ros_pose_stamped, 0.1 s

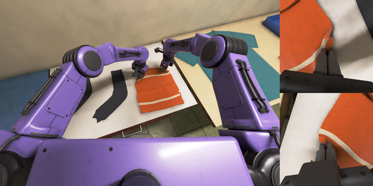R 623 -184 798, 2 1 -100, -86 51 -1, 7. L 572 -9 797, 1 1 -100, 54 84 1, 7. Base. Camera 113 -1 1460, 44 -1 -90, -2 -100 0
right_pose: {position: {x: 0.6229, y: -0.1839, z: 0.7985}, orientation: {x: -0.496, y: 0.868, z: -0.002, w: 0.010}}
right_gripper: {position: 0.0067}
left_pose: {position: {x: 0.5718, y: -0.0090, z: 0.7974}, orientation: {x: 0.283, y: 0.959, z: 0.004, w: 0.006}}
left_gripper: {position: 0.0071}
base: {forward: 0.0000, left: 0.0000, turn_left: 0.000}

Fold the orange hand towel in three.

right_pose: {position: {x: 0.6111, y: -0.1879, z: 0.8287}, orientation: {x: -0.563, y: 0.825, z: -0.013, w: 0.047}}
right_gripper: {position: 0.0020}
left_pose: {position: {x: 0.5602, y: -0.0119, z: 0.8269}, orientation: {x: 0.358, y: 0.933, z: 0.023, w: 0.042}}
left_gripper: {position: 0.0051}
base: {forward: 0.0001, left: 0.0000, turn_left: 0.000}
